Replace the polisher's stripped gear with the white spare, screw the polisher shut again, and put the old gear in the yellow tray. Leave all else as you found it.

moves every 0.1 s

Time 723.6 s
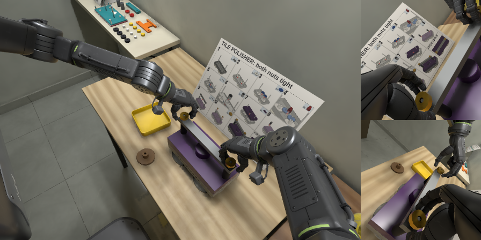C552 R534638322498600496430502571037t512514605i520564605m505564605r492534555l482533548e532566244 L502637364501600501407501464036t512485604i520436605m505436605r492467554l482468549e408581378

R497497501503448504500l500500501e489496555 L499498502501445497500l500499501e520527471
Rl500500501 L499498501501466498500
L498498500
R498498499500495500500
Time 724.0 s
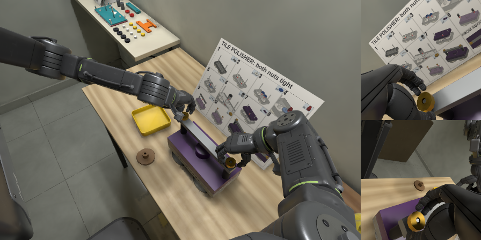C552 R534637323496600498406497534036t512515605i520564605m505564605r492534556l482533549e529565256 L502637365503600501433503426036t512485604i520436605m505436605r492466555l482467550e412587371

hold
hold
R499499499
Rt500502500i500499500m500498500l500499501 Lt500498500i500503500m500503500
R499500499501500498500t500505500i500496500m500496500 L500500500499500501500t500495500i500505500m500505500
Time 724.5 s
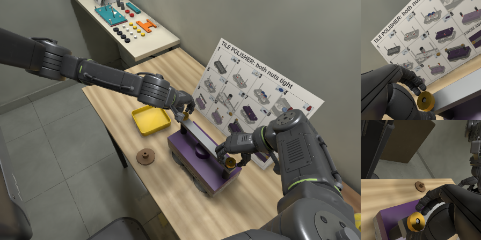C552 R533637323496600498406497533036t512515605i520564605m505564605r492534556l482533549e529565257 L502637365503600502434504425035t512485604i520437605m505437605r492466555l482467550e412588370

R499501499502501496500m500496500 L501501499498501503500i500505500m500505500
Rt500505500i500496500m500496500 L501501499498500503500t500495500i500505500m500505500
R499500499502502498500i500496500m500496500 L501500499499502502500i500503499m500502499
R499500499501519499500t501511498i499496500m500496499r500500499l501500499 L500500500500519501500t502478493i499511497m500511496r500500499l500500499
